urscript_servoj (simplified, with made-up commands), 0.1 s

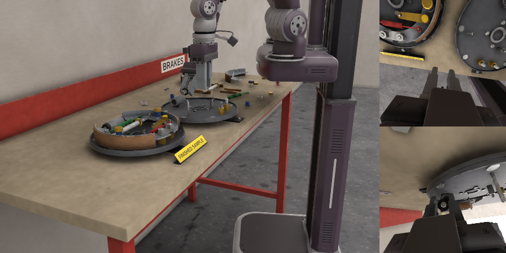R joints -19 21 55 89 113 38 18, 415 68 915, 23 68 -70, -95 31 -1, 26. L joints 34 9 20 120 0 30 -53, 309 360 1012, 1 1 -100, -33 -94 -1, 24. Torso joints 750. Base. Camera 161 1505 1269, 16 -93 -32, -99 -16 -2
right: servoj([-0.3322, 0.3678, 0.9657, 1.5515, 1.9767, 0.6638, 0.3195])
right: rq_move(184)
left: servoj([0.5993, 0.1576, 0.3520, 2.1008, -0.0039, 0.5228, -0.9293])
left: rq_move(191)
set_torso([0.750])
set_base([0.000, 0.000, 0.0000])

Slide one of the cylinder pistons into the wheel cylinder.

right: servoj([-0.3342, 0.3935, 0.9880, 1.5232, 2.0057, 0.6692, 0.2878])
right: rq_move(255)
left: servoj([0.6003, 0.1562, 0.3523, 2.1023, -0.0030, 0.5213, -0.9311])
set_base([0.000, 0.000, 0.0002])
